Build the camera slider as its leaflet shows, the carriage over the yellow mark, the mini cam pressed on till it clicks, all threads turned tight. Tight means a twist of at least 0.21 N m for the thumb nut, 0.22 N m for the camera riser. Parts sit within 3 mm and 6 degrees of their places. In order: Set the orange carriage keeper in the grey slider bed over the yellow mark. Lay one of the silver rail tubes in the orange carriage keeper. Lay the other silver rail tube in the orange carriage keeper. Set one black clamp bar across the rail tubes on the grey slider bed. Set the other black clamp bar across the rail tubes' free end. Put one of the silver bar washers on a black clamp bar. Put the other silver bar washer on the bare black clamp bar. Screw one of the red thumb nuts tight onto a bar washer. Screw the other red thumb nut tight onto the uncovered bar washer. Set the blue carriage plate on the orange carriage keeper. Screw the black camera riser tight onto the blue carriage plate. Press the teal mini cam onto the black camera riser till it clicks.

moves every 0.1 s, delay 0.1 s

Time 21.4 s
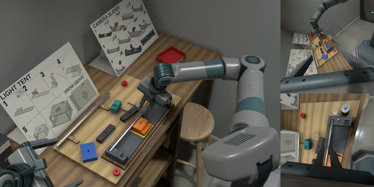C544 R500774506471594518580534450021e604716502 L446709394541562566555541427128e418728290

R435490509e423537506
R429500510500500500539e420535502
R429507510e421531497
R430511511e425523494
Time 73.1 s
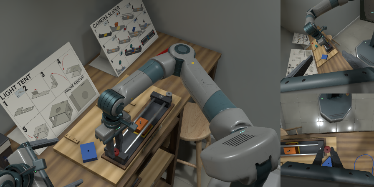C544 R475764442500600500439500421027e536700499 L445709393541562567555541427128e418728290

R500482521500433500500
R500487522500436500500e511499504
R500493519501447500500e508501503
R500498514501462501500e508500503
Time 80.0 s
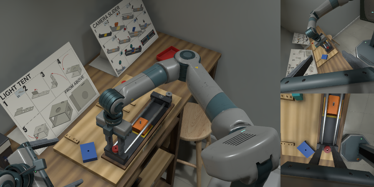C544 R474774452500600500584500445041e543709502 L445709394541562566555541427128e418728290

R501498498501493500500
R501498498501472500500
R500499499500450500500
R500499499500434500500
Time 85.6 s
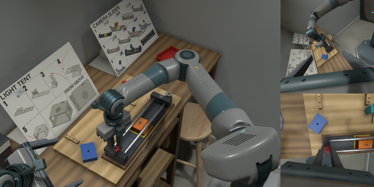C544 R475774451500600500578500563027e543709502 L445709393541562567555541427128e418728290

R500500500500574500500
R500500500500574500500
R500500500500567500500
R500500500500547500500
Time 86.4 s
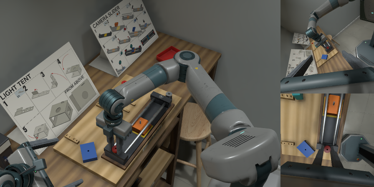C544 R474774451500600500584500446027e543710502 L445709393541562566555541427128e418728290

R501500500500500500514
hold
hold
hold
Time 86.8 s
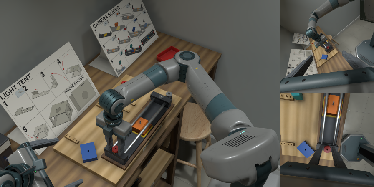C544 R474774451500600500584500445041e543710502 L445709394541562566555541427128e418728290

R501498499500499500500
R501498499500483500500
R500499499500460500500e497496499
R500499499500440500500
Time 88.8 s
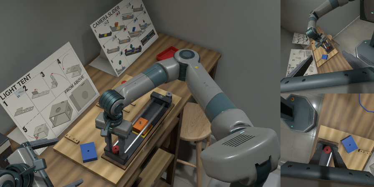C544 R474774451500600500405500532041e543708502 L445709394541562566555541427128e418728290

R501499499500425500500
R501499499500426500500
R501499499500426500500
R501499499500426500500e498500499
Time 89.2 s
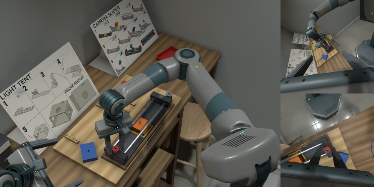C544 R474774451500600500414500450041e543707502 L445709393541562566555541427128e418728290

R501499499500426500500
R500499499500426500500
R500499499500427500500
R500499499500442500500e497499499
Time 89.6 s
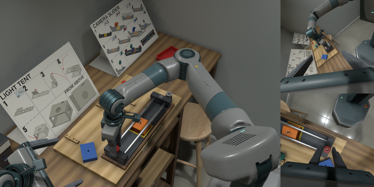C544 R474774451500600500480500402041e543707502 L445709393541562566555541427128e418728290

R501499499501465500460
hold
hold
hold
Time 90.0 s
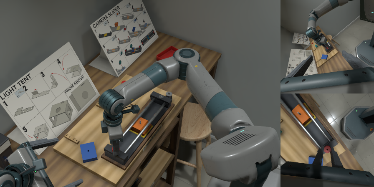C544 R474774451500600500521500402027e543707502 L445709394541562566555541427128e418728290

R501499499500501500500
R501499499500517500500
R501499500500540500500
R501499499500560500500
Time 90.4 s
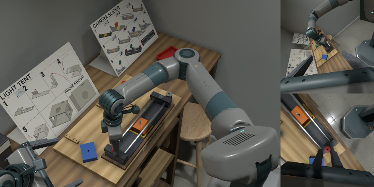C544 R474774451500600500512500401027e543707502 L445709394541562566555541427128e418728290

R501499499500570500500e499500500
R501499499500573500500
R501499499500574500500
R501499499500574500500
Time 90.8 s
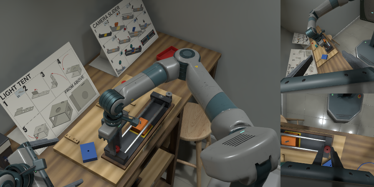C544 R474774451500600500439500420027e543707502 L445709394541562566555541427128e418728290

R501499499500575500500e498502499
R500499499500575500500
R500499499500575500500
R500499499500574500500e497499499
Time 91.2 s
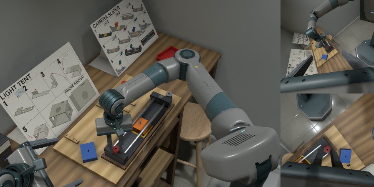C544 R474775451500600500400500493027e543708502 L445709394541562566555541427128e418728290

R500499499500574500500
R500499499500574500500
R500499499500574500500
R500499499500574500500
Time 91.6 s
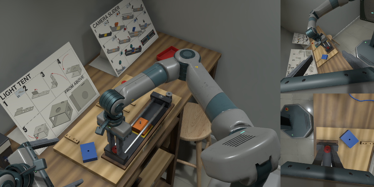C544 R475775451500600500428500570027e543708502 L445709394541562566555541427128e418728290

R500499499500575500500e498502499
R500499499500575500500
R500499499500575500500
R500500499501574500500e497501499
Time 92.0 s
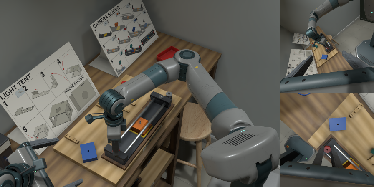C544 R475775451500600500505500600027e543708502 L445709394541562566555541427128e418728290

R500500499501574500500
R500500499501574500500
R500500500500575500500e496501498
R500500500500575500500
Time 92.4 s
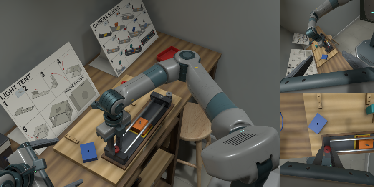C544 R475775451500600500578500563027e543709502 L445709394541562566555541427128e418728290

R500500500500575500500
R500500500500574500500
R500500500500573500500e496501498
R500500500500557500500
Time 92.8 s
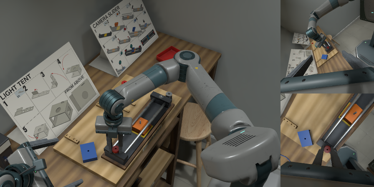C544 R474775451500600500599500483027e543709502 L445709393541562566555541427128e418728290

R501500500500535500500
hold
hold
hold
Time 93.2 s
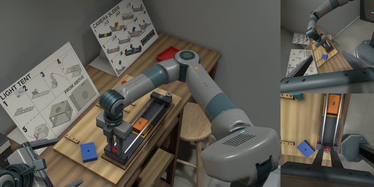C544 R474775451500600500584500446027e543709502 L445709393541562567555541427128e418728290

hold
R501500500500500499514
hold
hold
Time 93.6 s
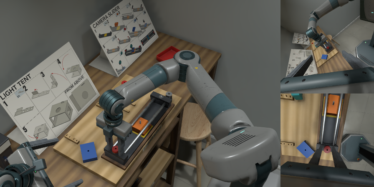C544 R474775451500600500584500445041e543709502 L445709393541562566555541427128e418728290

hold
R500498498500493501500
R500498498500472501500
R500499499500449500500
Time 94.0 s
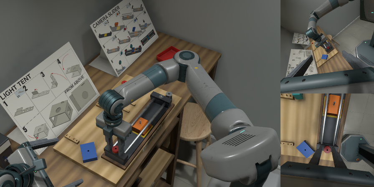C544 R474775451500600500586500448041e543709502 L445709394541562566555541427128e418728290

R501499499500433500500e499498500
R501499499500428500500
R501499499500426500500
R501499499500426500500
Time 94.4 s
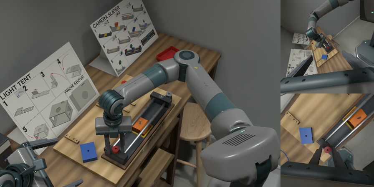C544 R474775451500600500598500518041e543709502 L445709394541562566555541427128e418728290

R501499499500426500500
R500499499500426500500e499499500
R500499499500426500500
R501499499500425500500
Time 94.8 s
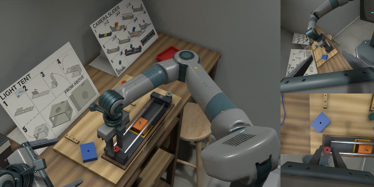C544 R474775451501600500552500585041e542709502 L445709394541562566555541427128e418728290

R501499499500426500500e499499500
R501499499500426500500
R500499500499426500500
R501499500499425500500e500498500
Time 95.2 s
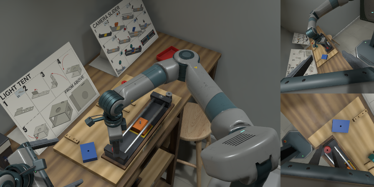C544 R474775451500600501471500596041e542708502 L445709394541562566555541427128e418728290

R501499500499425500500
R501499499500426500500
R501499499500426500500
R500499499500426500500e497498499
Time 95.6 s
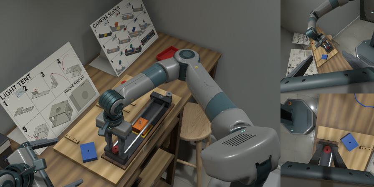C544 R474775451500600500409500541041e543708502 L445709394541562566555541427128e418728290

R501499499500426500500
R501499499500426500500
R501499499500426500500
R500499499500425500500
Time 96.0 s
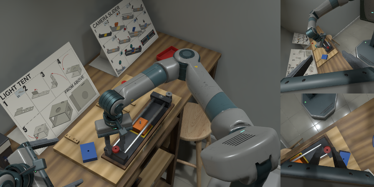C544 R474775451500600500409500460041e543707502 L445709394541562566555541427128e418728290

R500499499500425500500e497497499
R500499499500426500500
R501499499500426500500
R501499499500433500500
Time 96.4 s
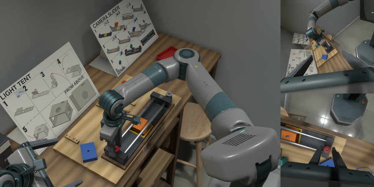C544 R474775451500600500470500405041e542707502 L445709394541562566555541427128e418728290

R501499499500454500500
R501499499500476500460
hold
hold
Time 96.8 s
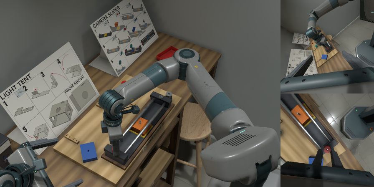C544 R474775451500600500520500402027e543707502 L445709394541562566555541427128e418728290

hold
R501499499500507500500
R501499499500528500500
R501499499500551500500e498500499
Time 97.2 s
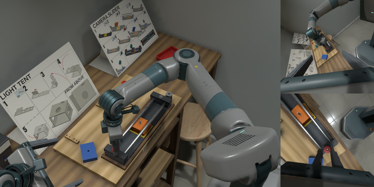C544 R474775451500600500517500402027e543707502 L445709394541562566555541427128e418728290

R501499499500566500500
R501499499500572500500
R501499499500574500500e499500500
R501499499500574500500
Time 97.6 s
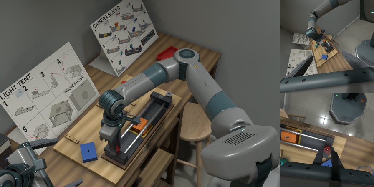C544 R474775451500600500448500414027e543707502 L445709394541562566555541427128e418728290

R500499499500575500500
R500499499500574500500
R500499499500575500500
R500499499500574500500e498501499
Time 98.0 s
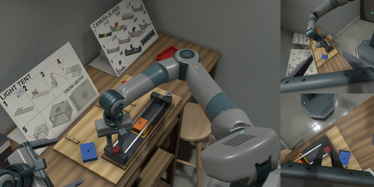C544 R474775451500600500402500482027e543708502 L445709394541562566555541427128e418728290

R500499499500574500500
R500499499500574500500
R500499499500575500500e499501500
R500499499500575500500
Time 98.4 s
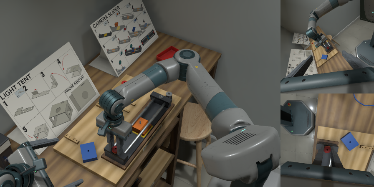C544 R475775451500600500421500562027e543708502 L445709394541562566555541427128e419728290

R500499499501575500500
R500500499501574500500
R500500499501574500500e497501499
R500500499501574500500
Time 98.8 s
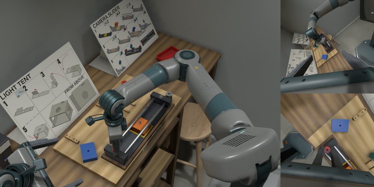C544 R475775451500600500494500600027e543709502 L445709394541562566555541427128e418728290

R500500499501575500500
R500500499501575500500
R500500499501574500500e497502499
R500500499500574500500
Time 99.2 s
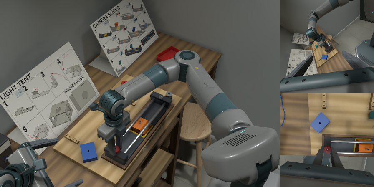C544 R475775451500600500571500570027e543709502 L445709394541562566555541427128e418728290

R500500500500574500500
R500500500500575500500e496500498
R500500500500575499500
R500500500500568499500
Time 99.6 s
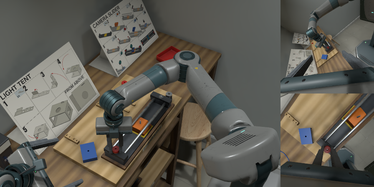C544 R474775451500600500600500494027e543710502 L445709393541562566555541427128e418728290

R500500499500546499500
R500500499500524500500
hold
hold
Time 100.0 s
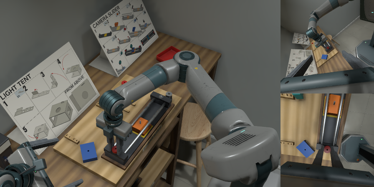C544 R474775451500600500584500446027e543710502 L445709394541562566555541427128e418728290

hold
R501500499500500500514
hold
hold
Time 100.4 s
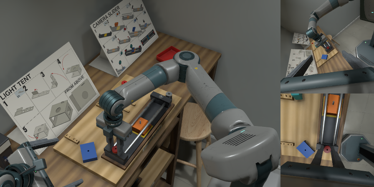C544 R474775451500600500584500445041e543710502 L445709394541562566555541427128e418728290

hold
R501499500500499500500
R501499500500483500500
R500499499500460500500
R500499499500440500500e497497499
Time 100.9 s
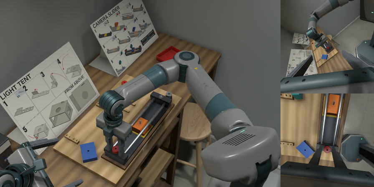C544 R474775451500600500585500448041e543710502 L445709394541562566555541427128e418728290

R500499499500430500500
R501498499500427500500
R501498499500426500500
R501498499500425500500
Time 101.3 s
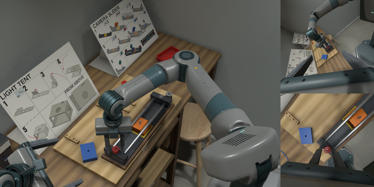C544 R474775451500600500599500517041e542709502 L445709394541562566555541427128e418728290

R501499499500425500500e499498500
R501499499500425500500
R501499499500426500500
R501499499500426500500
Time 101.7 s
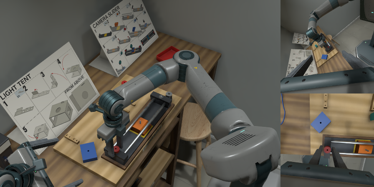C544 R474775451500600500552500585041e542709502 L445709394541562566555541427128e418728290

R501499499500426500500e499497500
R500499500500426500500
R500499500500426500500
R500499499499426500500
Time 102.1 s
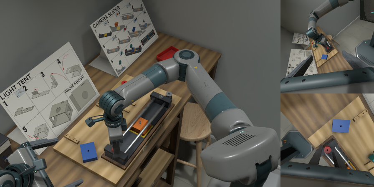C544 R474775451500600501471500596041e542708502 L445709394541562566555541427128e418728290

R501499499499426500500
R501499499500426500500e498498499
R501499499500425500500
R501499499500425500500
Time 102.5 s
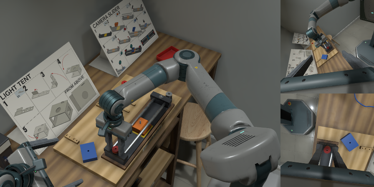C544 R474775451500600500409500542041e543708502 L445709394541562566555541427128e418728290

R501499499500425500500
R501499499500426500500
R501499499500426500500e497497499
R500499499500426500500
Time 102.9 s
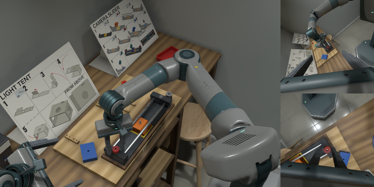C544 R474775451500600500409500459041e543708502 L445709394541562566555541427128e418728290

R500499499500426500500
R500498500500426500500
R501499500500426500500
R501499499500442500500e499498500
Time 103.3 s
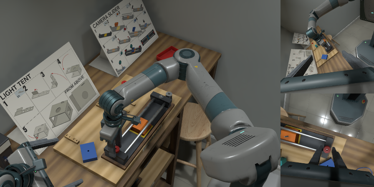C544 R474775451500600500470500405041e543707502 L445709394541562566555541427128e418728290

R501499499501465500460
hold
hold
hold
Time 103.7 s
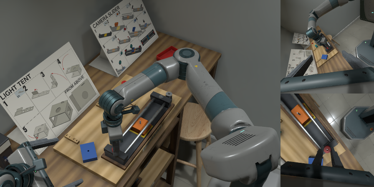C544 R474775451500600500520500402027e542706502 L445709394541562566555541427128e418728290

R501499499500501500500
R501499499500517500500
R501499499500539500500
R501499499500559500500
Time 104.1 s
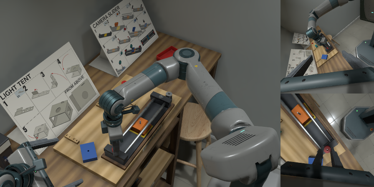C544 R474775451500600500518500402027e543707502 L445709394541562566555541427128e418728290

R501499499500569500500
R501500499500572500500e498502499
R501500499500573500500
R501500499500573500500
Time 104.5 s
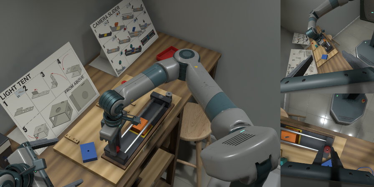C544 R474775451500600500449500414027e543708502 L445709394541562566555541427128e418728290

R501500498500573500500e499501500
R501500498500573500500
R500500498500573500500
R500500498500573500500
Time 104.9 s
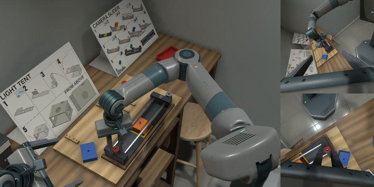C544 R474775451500600500402500479027e543708502 L445709394541562566555541427128e418728290

R500500498500573500500e499501500
R500500498500573500500
R500500499500573500500
R500500499501573500500
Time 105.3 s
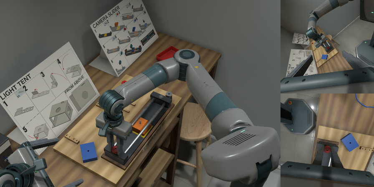C544 R475775451500600500419500558027e543708502 L445709394541562566555541427128e418728290

R500500499501573500500e497501499
R500500499501573500500
R500500499501573500500
R500500499501573500500
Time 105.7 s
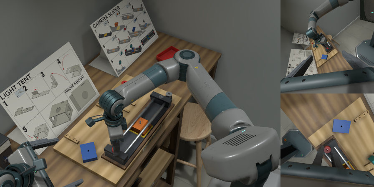C544 R475775451500600500488501599027e543708502 L445709394541562566555541427128e418728290

R500500499501574500500
R500500499501574500500e497502499
R500500499501574500500
R500500499501573500500
